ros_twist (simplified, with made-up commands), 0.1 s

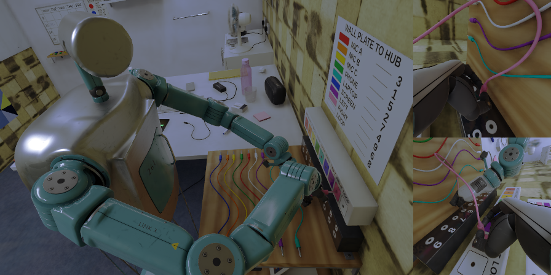R 614 -28 172, 63 -6 -78, -5 99 -12, 2, tips 18 34 106, 18 58 108, 6 45 63. L 614 70 30, 64 8 -77, 3 99 13, 2, tips 18 -35 106, 19 -58 108, 6 -45 63. Base. Camera 395 -504 778, -16 78 -60, 99 8 -15

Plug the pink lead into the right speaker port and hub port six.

right_twist: {linear: {x: 0.012, y: -0.001, z: 0.001}, angular: {x: 0.00, y: 0.00, z: 0.00}}
right_gripper: {position: 0.000}
right_thumb: {thumb_x: 0.000, thumb_y: 0.000, thumb_z: 0.000}
right_index: {index_x: 0.000, index_y: 0.000, index_z: 0.000}
right_middle: {middle_x: 0.000, middle_y: 0.000, middle_z: 0.000}
left_twist: {linear: {x: 0.021, y: 0.002, z: -0.004}, angular: {x: 0.00, y: 0.00, z: 0.00}}
left_gripper: {position: 0.000}
left_thumb: {thumb_x: 0.000, thumb_y: 0.000, thumb_z: 0.000}
left_index: {index_x: 0.000, index_y: 0.000, index_z: 0.000}
left_middle: {middle_x: 0.000, middle_y: 0.000, middle_z: 0.000}
cmd_vel: {linear: {x: 0.000, y: 0.000}, angular: {z: 0.00}}
